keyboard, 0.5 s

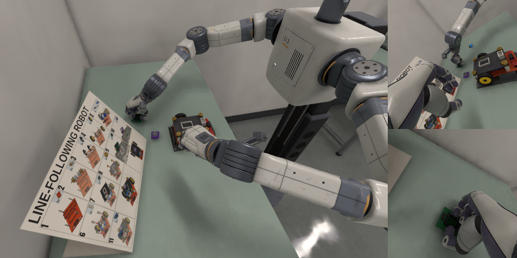R -239 647 658, 0 100 0, -98 0 21, 12, tips 18 27 107, 17 65 108, 6 44 67, -10 40 60, -21 39 55. L 20 470 356, -21 94 27, 56 34 -75, 26, tips 15 -26 125, 24 -67 125, 7 -67 126, -10 -40 66, -21 -39 60. Base. Camera 657, 3 73 68, 100 -4 0

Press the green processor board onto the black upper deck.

R> d12 r69 s4 q7 x12 index 0 -1 0 middle 0 1 -3 ring 0 0 -1 little -1 1 -2 L> x1
